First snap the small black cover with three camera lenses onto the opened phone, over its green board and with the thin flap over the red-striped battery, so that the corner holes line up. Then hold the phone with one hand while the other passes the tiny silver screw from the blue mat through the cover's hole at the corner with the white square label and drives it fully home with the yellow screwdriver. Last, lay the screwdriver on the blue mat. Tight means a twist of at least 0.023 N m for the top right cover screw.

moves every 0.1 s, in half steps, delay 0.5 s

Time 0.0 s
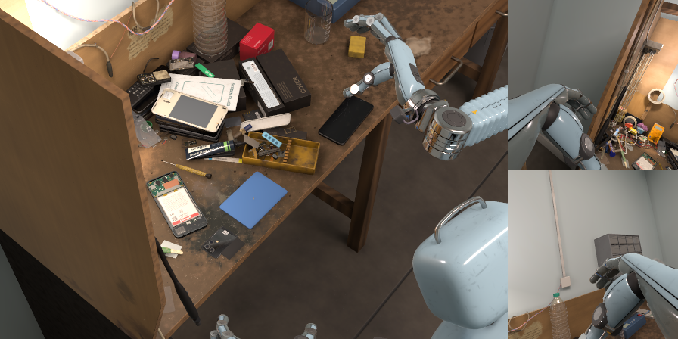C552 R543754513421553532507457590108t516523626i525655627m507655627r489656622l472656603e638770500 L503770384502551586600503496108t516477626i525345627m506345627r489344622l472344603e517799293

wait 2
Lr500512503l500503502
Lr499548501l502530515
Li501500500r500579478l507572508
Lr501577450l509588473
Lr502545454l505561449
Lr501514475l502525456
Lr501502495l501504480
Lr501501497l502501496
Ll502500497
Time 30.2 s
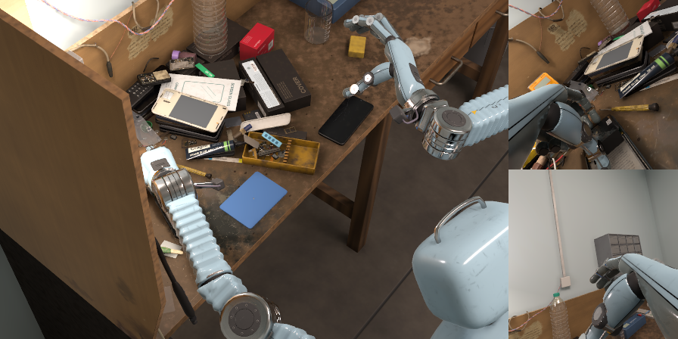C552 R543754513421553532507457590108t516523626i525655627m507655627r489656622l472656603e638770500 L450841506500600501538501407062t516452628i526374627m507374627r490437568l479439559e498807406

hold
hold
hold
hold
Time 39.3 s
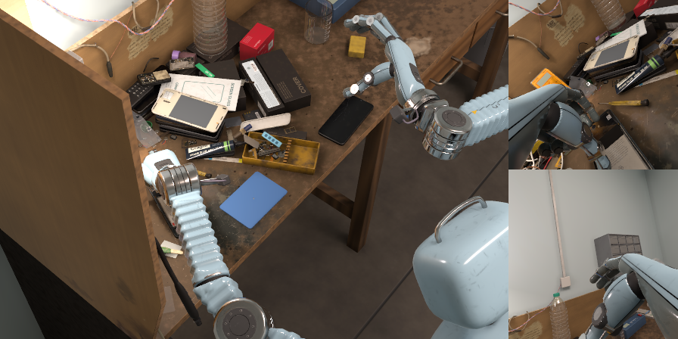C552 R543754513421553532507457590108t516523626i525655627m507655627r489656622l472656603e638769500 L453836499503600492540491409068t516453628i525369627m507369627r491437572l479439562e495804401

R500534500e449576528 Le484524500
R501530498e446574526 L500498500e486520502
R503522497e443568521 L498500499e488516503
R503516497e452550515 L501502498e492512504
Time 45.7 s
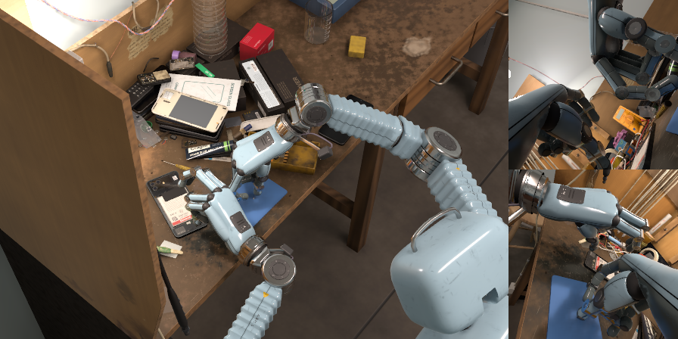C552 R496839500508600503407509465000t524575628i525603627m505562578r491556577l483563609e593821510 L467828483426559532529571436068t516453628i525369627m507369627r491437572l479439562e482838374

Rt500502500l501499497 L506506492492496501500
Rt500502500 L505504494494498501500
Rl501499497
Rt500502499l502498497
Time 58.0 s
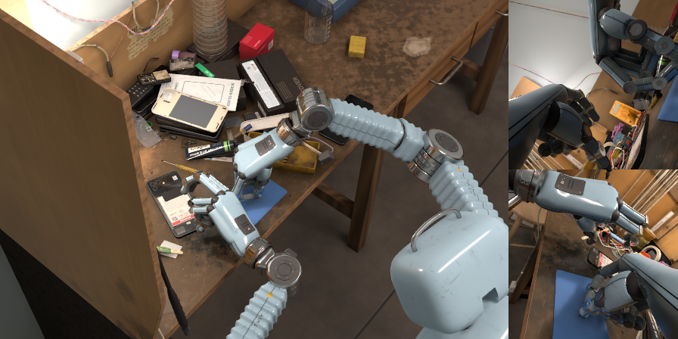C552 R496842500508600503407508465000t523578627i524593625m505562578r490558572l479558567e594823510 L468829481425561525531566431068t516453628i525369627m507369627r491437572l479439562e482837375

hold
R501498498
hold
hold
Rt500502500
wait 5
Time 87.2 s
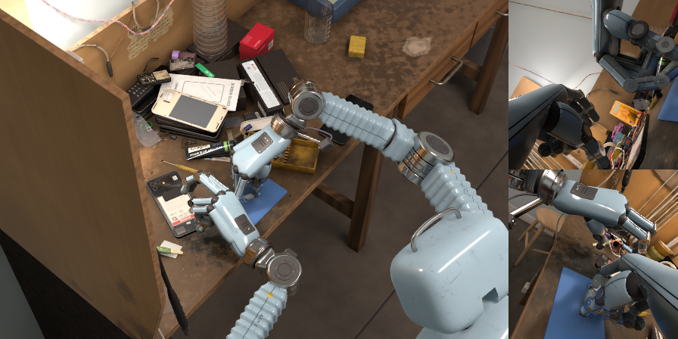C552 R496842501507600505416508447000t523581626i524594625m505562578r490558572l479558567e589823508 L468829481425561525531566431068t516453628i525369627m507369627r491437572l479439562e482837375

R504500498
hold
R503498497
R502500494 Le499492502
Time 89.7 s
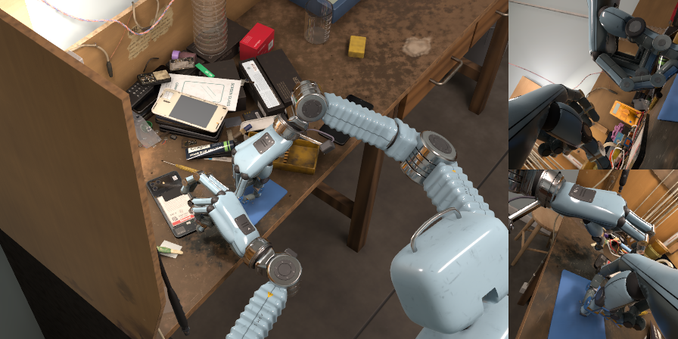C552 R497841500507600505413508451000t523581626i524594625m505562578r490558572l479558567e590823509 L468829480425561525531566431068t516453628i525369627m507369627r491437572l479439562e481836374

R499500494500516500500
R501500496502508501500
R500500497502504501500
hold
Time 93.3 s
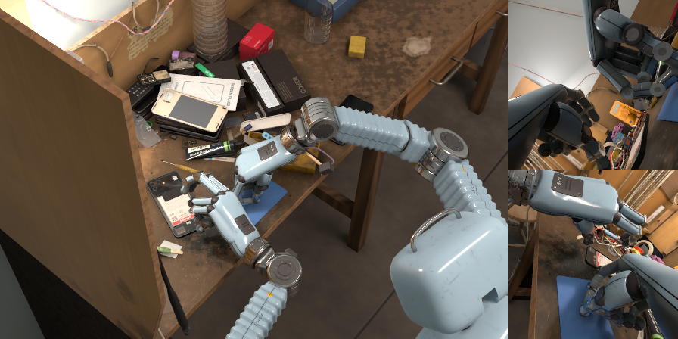C552 R496843498507600502403507476000t523580626i525594625m505562578r490558572l479558567e597823511 L468829480425561525531566431068t516453628i525369627m507369627r491437572l479439562e481836374

R498498499501500496500
hold
hold
hold
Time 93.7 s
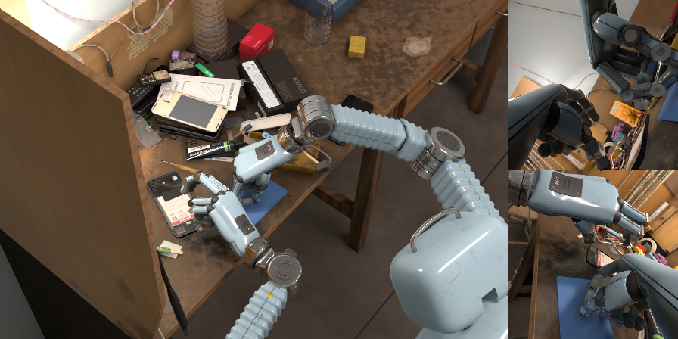C552 R496842498511599503404512476000t523580626i525594625m505562578r490558572l479558567e595822510 L468829480425561525531566431068t516453628i525369627m507369627r491437572l479439562e481836375

Ri499498499
hold
hold
hold
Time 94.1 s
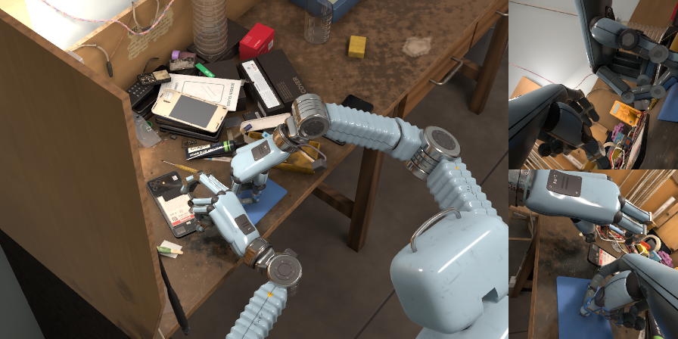C552 R496842498515599504404516476000t523580626i525594625m505562578r490558572l479558567e592820509 L468829480425561525531566431068t516453628i525369627m507369627r491437572l479439562e481836375

Rt500501500i500498499
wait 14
R501500498
R501502498
hold
hold
R502500501
hold
hold
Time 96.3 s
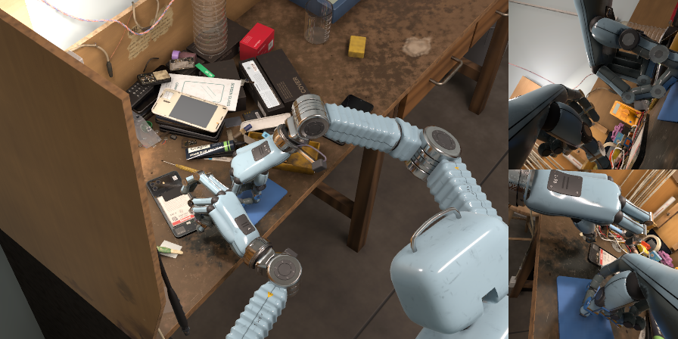C552 R496842497515599504404516476000t523580626i524593625m505562578r490558572l479558567e592821509 L468829481425561525531566431068t516453628i525369627m507369627r491437572l479439562e481836375

hold
hold
R501500498
R501502498
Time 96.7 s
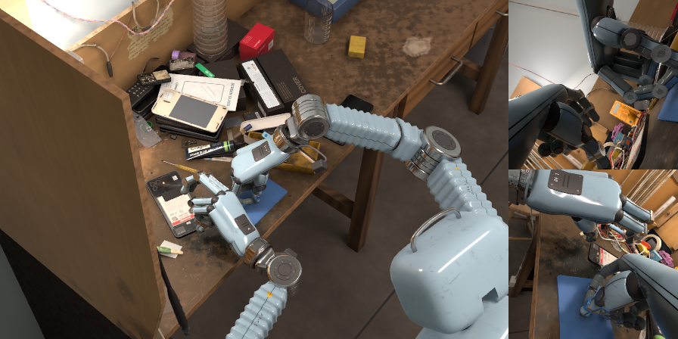C552 R496843498515599504404516476000t523580626i524593625m505562578r490558572l479558567e592821510 L468829481425561525531566431068t516453628i525369627m507369627r491437572l479439562e481836374

hold
R501504498
R501506498
hold
R500508500
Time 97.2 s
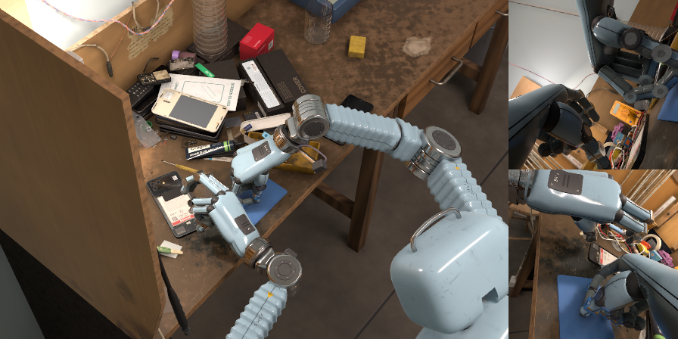C552 R496843498515599504404516476000t523580626i524593625m505562578r490558572l479558567e593821510 L468829481425561525531566431068t516453628i525369627m507369627r491437572l479439562e481836374

hold
hold
hold
Rt501500500
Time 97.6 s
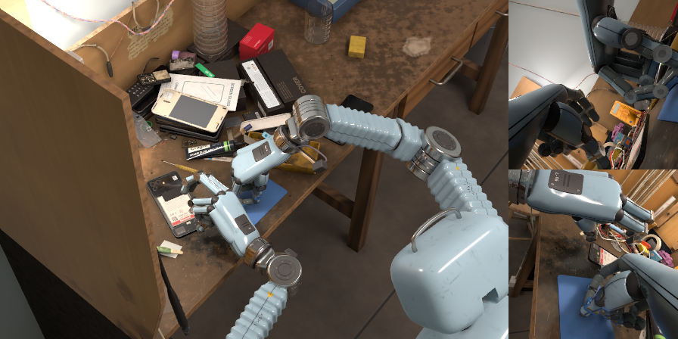C552 R496843498515599504404516476000t523580626i524593625m505562578r490558572l479558567e593821510 L469829480425561525531566431068t516453628i525369627m507369627r491437572l479439562e481836374

hold
hold
Rt500501500
R503508500
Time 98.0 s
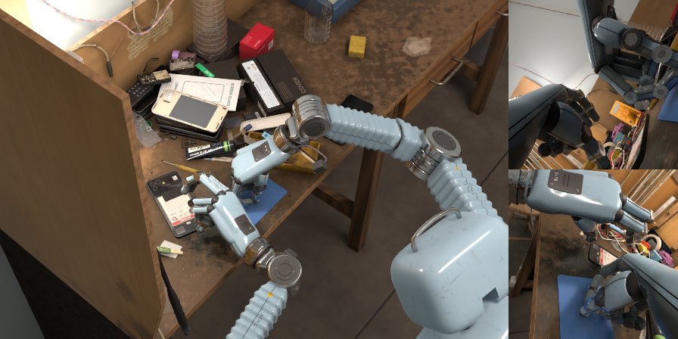C552 R496843498515599504404516476000t523580626i524593625m505562578r490558572l479558567e593821510 L469829480425561525531566431068t516453628i525369627m507369627r491437572l479439562e481836375

hold
hold
hold
hold
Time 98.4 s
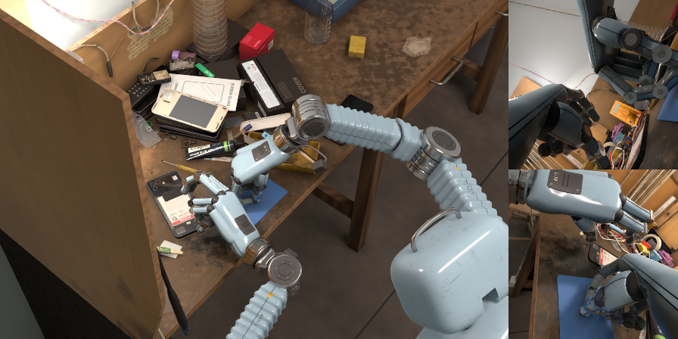C552 R496843498515599504404516476000t523580627i524593625m505562578r490558572l479558567e592821510 L469829480425561525531566431068t516453628i525369627m507369627r491437572l479439562e481836375

hold
R501506498
R501504498
R501502498
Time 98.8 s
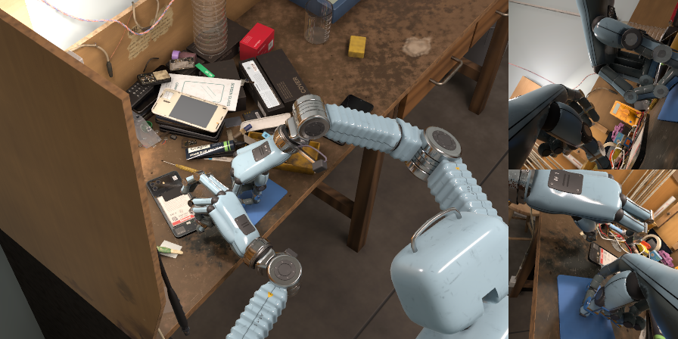C552 R496843498515599504404516476000t523580626i524593625m505562578r490558572l479558567e593821510 L469829480425561525531566431068t516453628i525369627m507369627r491437572l479439562e481836374

hold
R500500500
R502498501
R501496498
R501494498
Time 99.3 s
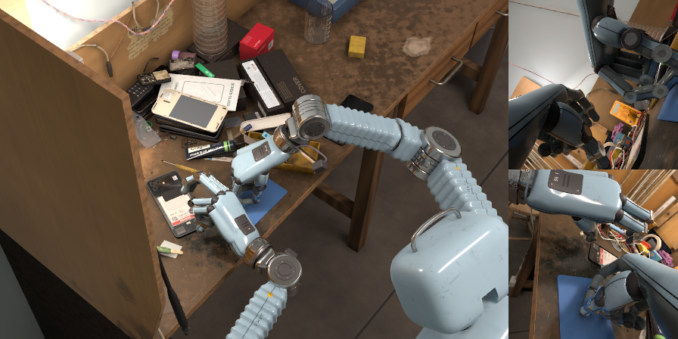C552 R496843498515599504404516476000t523580626i524593625m505562578r490558572l479558567e593821510 L468829480425561525531566431068t516453628i525369627m507369627r491437572l479439562e481836374

hold
R500496500
hold
hold
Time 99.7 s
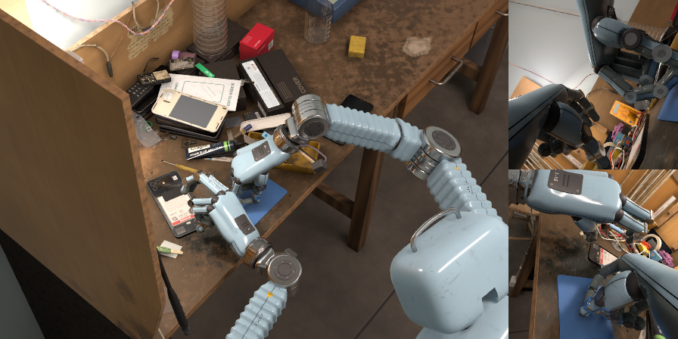C552 R496843498516599504404516476000t523580626i524593625m505562578r490558572l479558567e592821510 L468829480425561525531566431068t516453628i525369627m507369627r491437572l479439562e481836375

hold
hold
R501502498
R501504498
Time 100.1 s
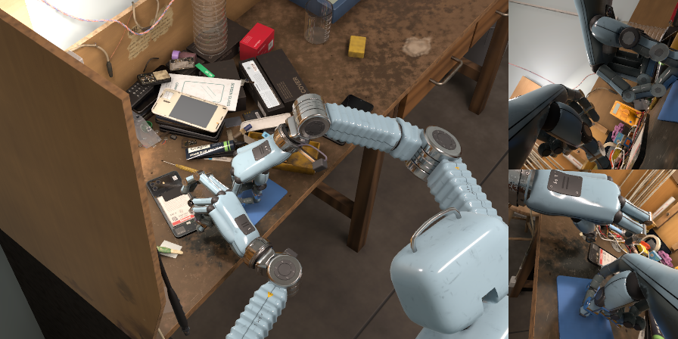C552 R496842498515599504404516476000t523580626i524593625m505562578r490558572l479558567e592821510 L468829481425561525531566431068t516453628i525369627m507369627r491437572l479439562e481836375

hold
R502502501
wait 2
R501500498
hold
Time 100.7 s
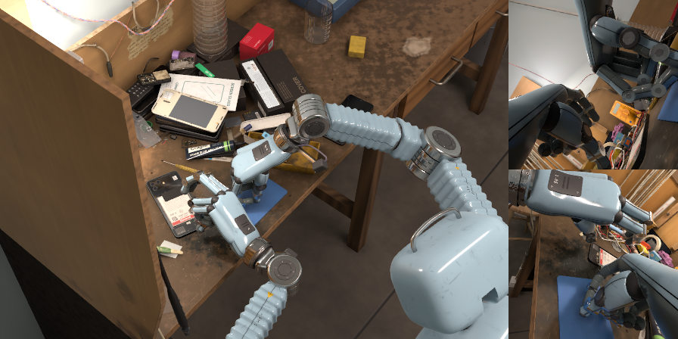C552 R496842498515599504404516476000t523580626i524593625m505562578r490558572l479558567e593821510 L468829481425561525531566431068t516453628i525369627m507369627r491437572l479439562e481836375

hold
hold
hold
hold
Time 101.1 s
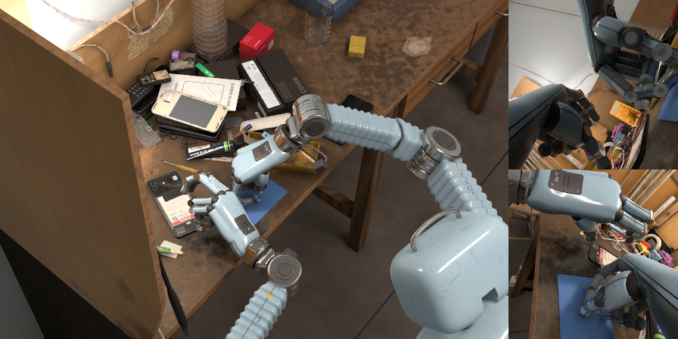C552 R496843498515599504404516476000t523580626i524593625m505562578r490558572l479558567e593821510 L468829481425561525531566431068t516453628i525369627m507369627r491437572l479439562e481836375

Ri499497499
hold
hold
hold
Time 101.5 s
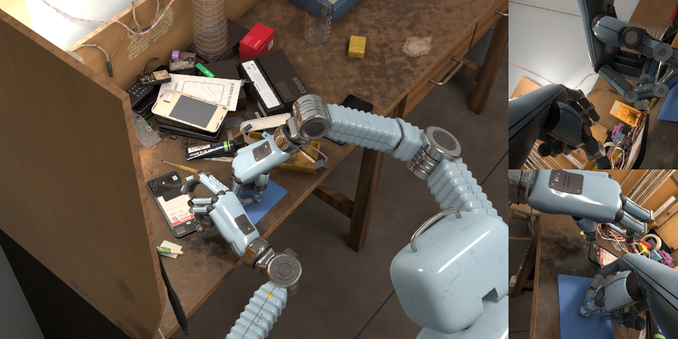C552 R497843498515599504404516476000t523580626i524593625m505562578r490558572l479558567e593821510 L468829480425561525531566431068t516453628i525369627m507369627r491437572l479439562e481836374

R500500500
hold
hold
hold
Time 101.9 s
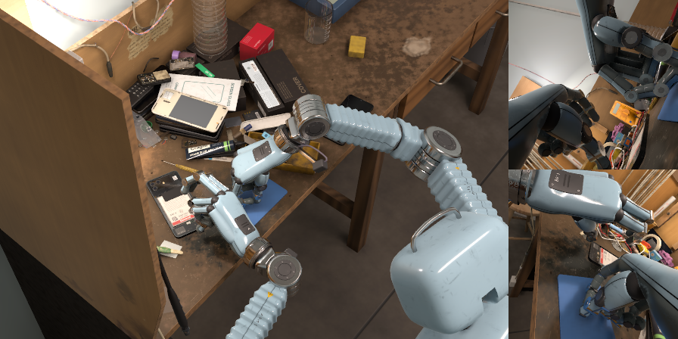C552 R497843498515599504404516476000t523580627i524593624m505562578r490558572l479558567e593821510 L468829480425561525531566431068t516453628i525369627m507369627r491437572l479439562e481836374

hold
R500500500501500498500i500497499
R500500500503500497500
R498500499501500496500
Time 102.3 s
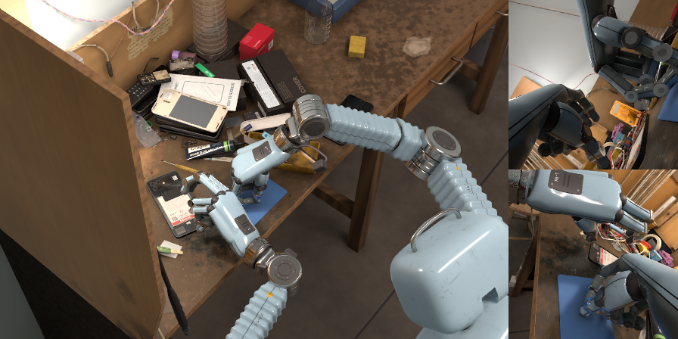C552 R496843498515599504404516476000t523580627i524593624m505562578r490558572l479558567e593821510 L468829480425561525531566431068t516453628i525369627m507369627r491437572l479439562e481836374

R500500497501500496500t500501500
R501500498i499497499
hold
hold
hold
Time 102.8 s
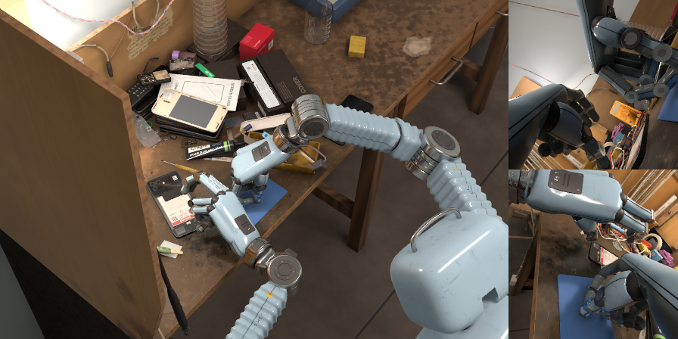C552 R496843498517598505405517476000t523580627i524593624m505562578r490558572l479558567e592821509 L468829480425561525531566431068t516453628i525369627m507369627r491437572l479439562e481836375

hold
hold
hold
hold
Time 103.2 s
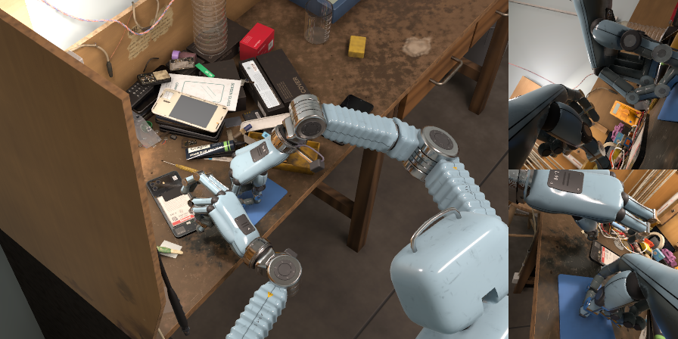C552 R496843498519598505405519476000t523579627i524592624m505562578r490558572l479558567e591820509 L468829480425561525531566431068t516453628i525369627m507369627r491437572l479439562e481836375

hold
Rt500501500
hold
Ri500497499
R500498500
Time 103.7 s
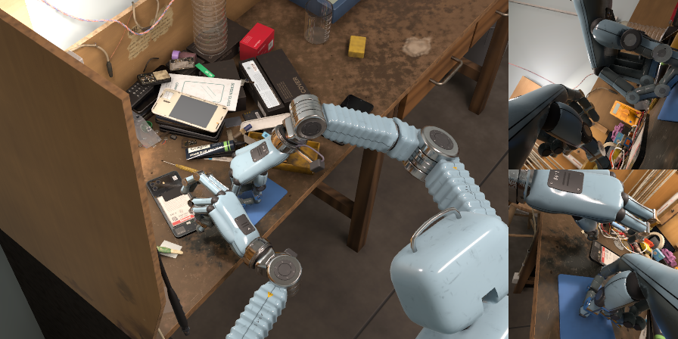C552 R496843498519598505405519476000t523579627i524592624m505562578r490558572l479558567e591820509 L468829480425561525531566431068t516453628i525369627m507369627r491437572l479439562e481836374

hold
R501496498
R501494498i499497499
hold
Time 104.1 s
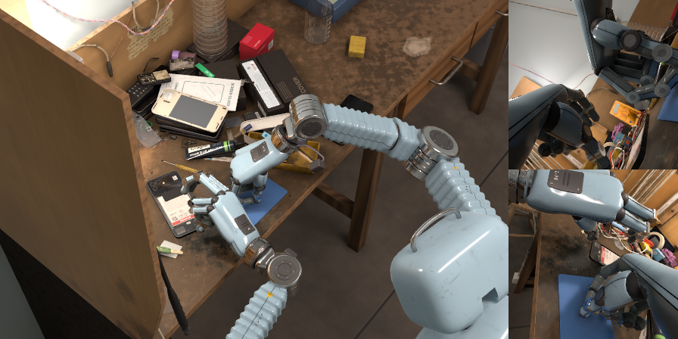C552 R496843498519598505405519476000t523579627i524592624m505562578r490558572l479558567e591820509 L468829480425561525531566431068t516453628i525369627m507369627r491437572l479439562e481836374

R500496500
hold
Ri500497499
hold
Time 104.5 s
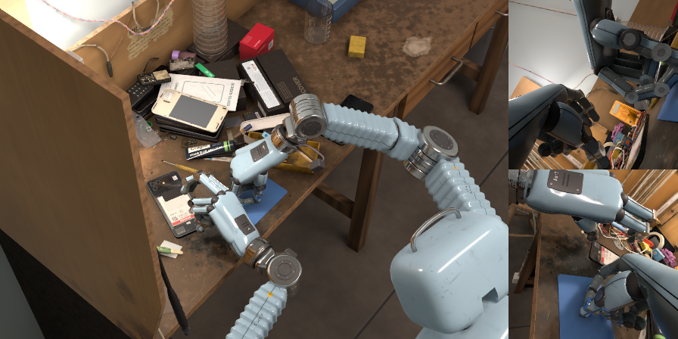C552 R496843498519598505405519476000t523579627i524592624m505562578r490558572l479558567e591820509 L468829481425561525531566431068t516453628i525369627m507369627r491437572l479439562e481836375

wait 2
R498502499
hold
R501502498
R501502498
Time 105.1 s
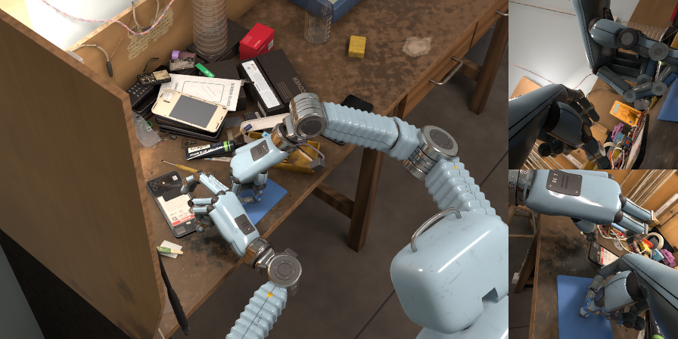C552 R496842498519598505405519476000t523579627i524591624m505562578r490558572l479558567e591820509 L468829481425561525531566431068t516453628i525369627m507369627r491437572l479439562e481836375

hold
hold
R500502500
hold
hold
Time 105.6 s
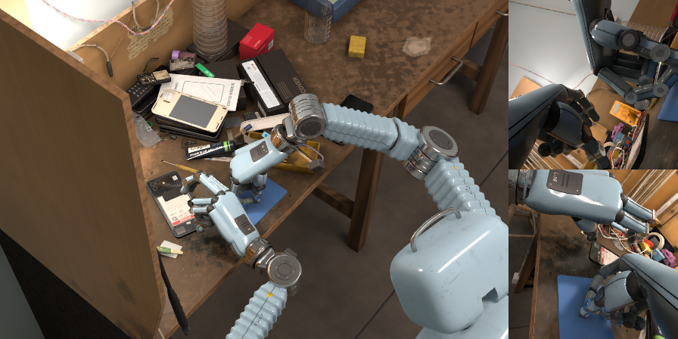C552 R496843498519598505405519476000t523579627i524591624m505562578r490558572l479558567e591820509 L468829480425561525531566431068t516453628i525369627m507369627r491437572l479439562e481836374

hold
Ri499496498
hold
hold
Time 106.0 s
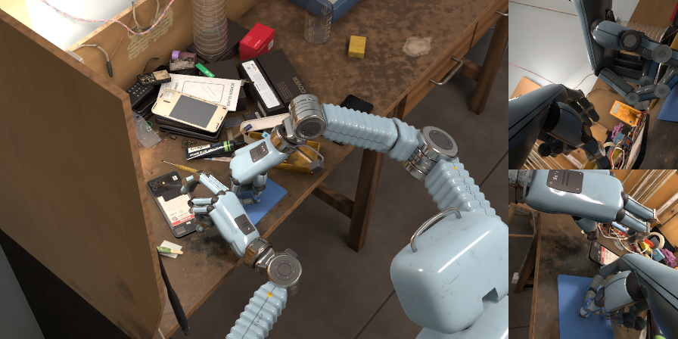C552 R496843498519598505405519476000t523579627i524591624m505562578r490558572l479558567e591820509 L468829480425561525531566431068t516453628i525369627m507369627r491437572l479439562e481836374

Ri499496498
hold
hold
hold
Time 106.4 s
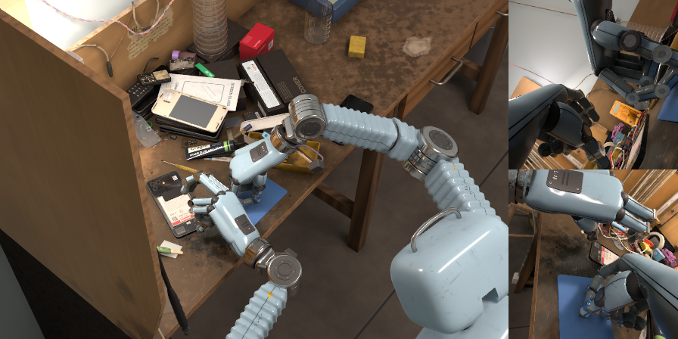C552 R496843498519598505405519476000t523579627i524591624m505562578r490558572l479558567e591820509 L468829480425561525531566431068t516453628i525369627m507369627r491437572l479439562e481836375

hold
hold
hold
R501498498i500495497
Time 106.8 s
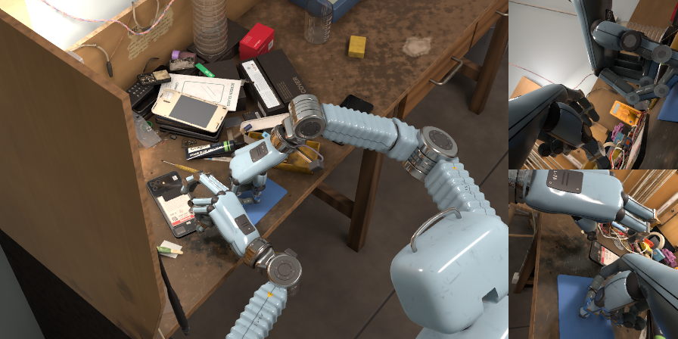C552 R496843498519598505405519476000t523578627i523591624m505562578r490558572l479558567e591820509 L468829480425561525531566431068t516453628i525369627m507369627r491437572l479439562e481836374

hold
R500496500
R502494501
hold
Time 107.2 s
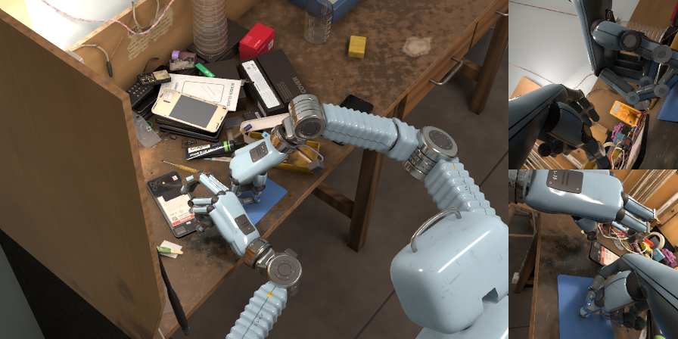C552 R496843498519598505405519476000t523578627i523591624m505562578r490558572l479558567e591820509 L468829480425561525531566431068t516453628i525369627m507369627r491437572l479439562e481836375

R501496498
hold
hold
R500498500
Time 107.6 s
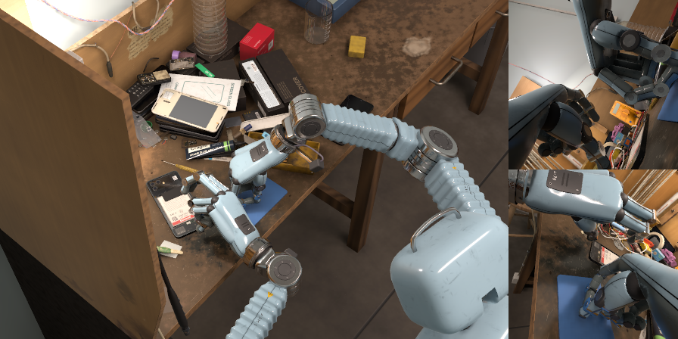C552 R496843498519598505405519476000t523578627i524590623m505562578r490558572l479558567e591820509 L468829481425561525531566431068t516453628i525369627m507369627r491437572l479439562e481836375

hold
Rt501509497
hold
Rt501509497
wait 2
Rt500506498
hold
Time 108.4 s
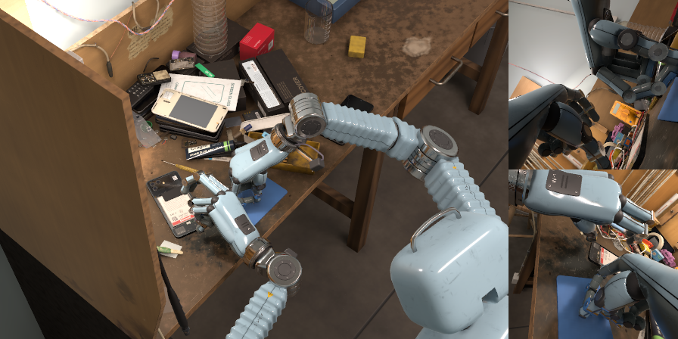C552 R496842498519598505405519476000t523579627i524590623m505562578r490558572l479558567e590820509 L468829481425561525531566431068t516453628i525369627m507369627r491437572l479439562e481836374

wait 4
Rt501507497
hold
hold
Rt500506498
Rt500504499
Rt500505498
Rt501508497
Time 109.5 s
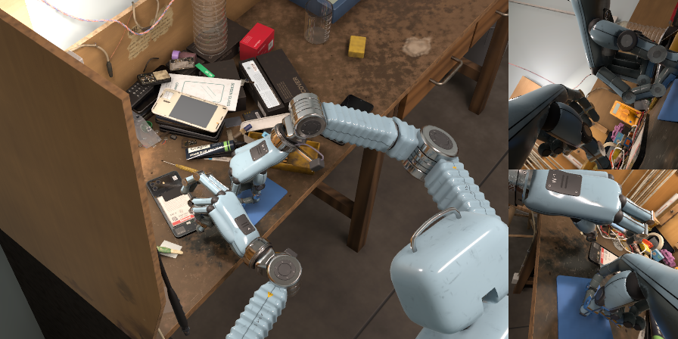C552 R496842498519598505405519476000t523581626i525592623m505562578r490558572l479558567e590820509 L468829480425561525531566431068t516453628i525369627m507369627r491437572l479439562e481836374

hold
Rt501507497
R501496498499500502500t501508497i498493497
R503492500499500507500
R504488501498500512500
R504488501496500512500
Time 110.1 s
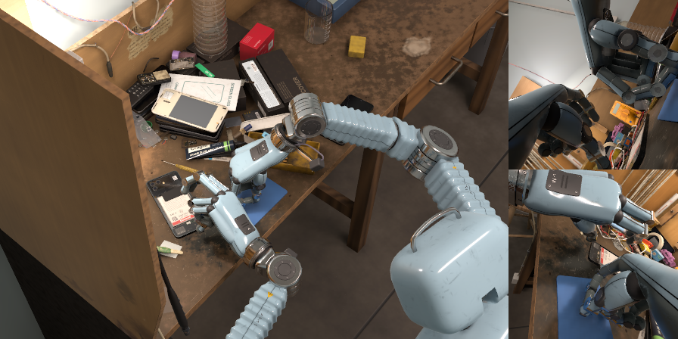C552 R496842498519598505405519476000t523581626i525592623m505562578r490558572l479558567e590820509 L468829481425561525531566431068t516453628i525369627m507369627r491437572l479439562e481836374

R503490500497500510500
R501496498499500504500
Rt501507497
hold
R500498500
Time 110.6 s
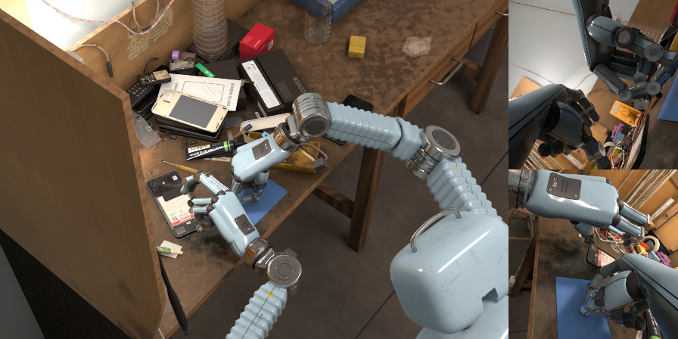C552 R496841498514599504404515476000t523581626i524592623m505562578r490558572l479558567e593820510 L468829481425561525531566431068t516453628i525369627m507369627r491437572l479439562e481836374

Rt500489503i501509503
hold
hold
Ri500505502
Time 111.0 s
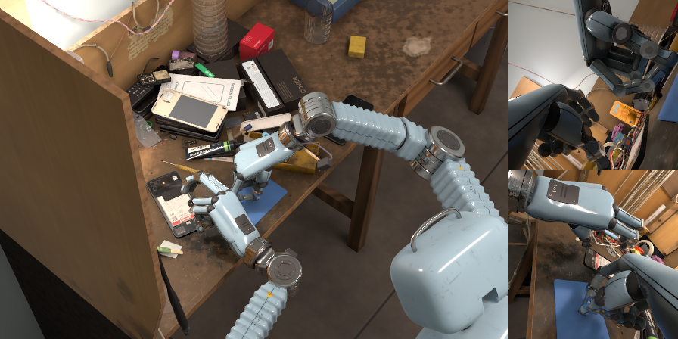C552 R496840498510599503404510476000t523581626i524592623m505562578r490558572l479558567e595821510 L468829481425561525531566431068t516453628i525369627m507369627r491437572l479439562e481836374

Ri500503502
Rt500499500
hold
hold
